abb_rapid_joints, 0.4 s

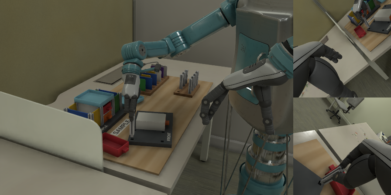R joints 60 18 -60 82 71 -60 -29, 517 16 862, 3 9 -100, 24 97 9, 1, tips 16 36 124, 16 58 126, 6 45 63. L joints 52 119 -52 139 106 -36 -8, 329 362 1022, 0 0 -100, -87 50 0, 96, tips 15 12 123, 21 -106 124, 4 -106 125. Torso joints 296. Base. Camera 561 808 1278, -11 -91 -40, -99 11 2
T_ROB_R: MoveAbsJ [59.6,17.8,-60.1,81.6,70.5,-59.7,-28.5], vmax, fine, tool0;
T_ROB_R: g_MoveTo 0.7;
T_ROB_R: Set_thumb [15.6,35.6,123.7];
T_ROB_R: Set_index [16.1,57.7,125.6];
T_ROB_R: Set_middle [6.4,44.9,62.9];
T_ROB_L: MoveAbsJ [51.8,118.8,-52.2,138.7,105.6,-35.6,-7.8], vmax, fine, tool0;
T_ROB_L: g_MoveTo 96.0;
T_ROB_L: Set_thumb [15.2,12.0,123.1];
T_ROB_L: Set_index [21.2,-105.7,124.2];
T_ROB_L: Set_middle [4.1,-106.2,125.3];
Set_torso [296.3];
Set_base [0.0,0.0,0.0];

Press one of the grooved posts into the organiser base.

T_ROB_R: MoveAbsJ [58.5,18.2,-59.8,81.3,70.9,-58.4,-30.0], vmax, fine, tool0;
T_ROB_R: g_MoveTo 0.0;
T_ROB_R: Set_thumb [20.7,68.5,106.8];
T_ROB_R: Set_index [22.9,24.0,107.3];
T_ROB_R: Set_middle [6.4,45.0,62.9];
Set_base [-0.2,-0.2,0.0];
